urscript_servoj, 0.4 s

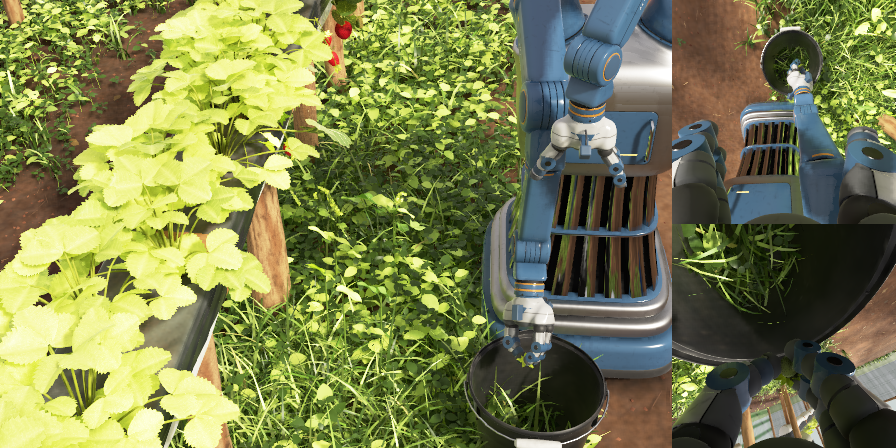R joints 2 115 -25 66 5 -38 -50, 490 -151 327, 62 0 -78, 46 81 36, 3, tips 0 -13 115, 16 10 119, -16 15 117. L joints -41 58 -14 95 -8 39 129, 439 -87 744, 0 0 -100, 0 -100 0, 115, tips 0 72 116, 15 -71 117, -15 -71 117. Torso joints 39. Camera 1738 -266 1621, -78 -16 -61, -15 99 -7
servoj([0.0320, 2.0032, -0.4393, 1.1573, 0.0900, -0.6665, -0.8648]) # right
rq_move(247) # right
set_thumb([0.000, -0.013, 0.115]) # right
set_index([0.016, 0.010, 0.119]) # right
set_middle([-0.016, 0.015, 0.117]) # right
servoj([-0.7094, 1.0049, -0.2422, 1.6600, -0.1447, 0.6841, 2.2493]) # left
rq_move(0) # left
set_thumb([0.000, 0.072, 0.116]) # left
set_index([0.015, -0.071, 0.117]) # left
set_middle([-0.015, -0.071, 0.117]) # left
set_torso([0.039])

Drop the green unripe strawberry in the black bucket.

servoj([0.2790, 2.0573, -0.1677, 0.8765, 0.0220, -0.4575, -1.2660]) # right
rq_move(255) # right
set_thumb([0.000, -0.008, 0.112]) # right
set_index([0.008, 0.005, 0.116]) # right
set_middle([-0.008, 0.008, 0.113]) # right
servoj([-0.7088, 1.0027, -0.2419, 1.6604, -0.1445, 0.6858, 2.2483]) # left
set_torso([0.038])
